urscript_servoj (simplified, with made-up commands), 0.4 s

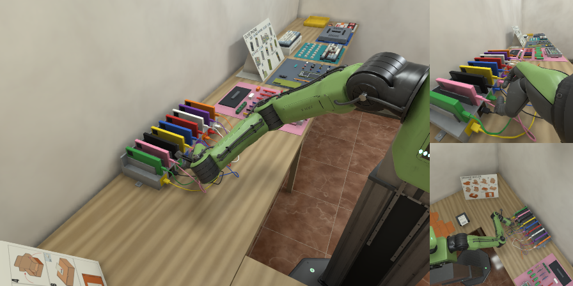R joints -11 52 93 -111 166, 275 -627 115, 16 -66 -74, -92 -37 14, 12, tips 17 28 107, 17 66 108, 7 44 74, -10 40 66. Torso joints 767. Base. Camera 692 -6 789, -52 -58 -63, -73 68 -2
servoj([-0.1980, 0.9108, 1.6193, -1.9455, 2.8978])
rq_move(224)
set_thumb([0.017, 0.028, 0.107])
set_index([0.017, 0.066, 0.108])
set_middle([0.007, 0.044, 0.074])
set_ring([-0.010, 0.040, 0.066])
set_torso([0.767])
set_base([0.000, 0.000, 0.0000])

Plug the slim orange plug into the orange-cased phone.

servoj([-0.0829, 0.8308, 1.4087, -1.8432, 2.9010])
rq_move(223)
set_index([0.017, 0.066, 0.107])
set_base([0.000, 0.000, 0.0002])
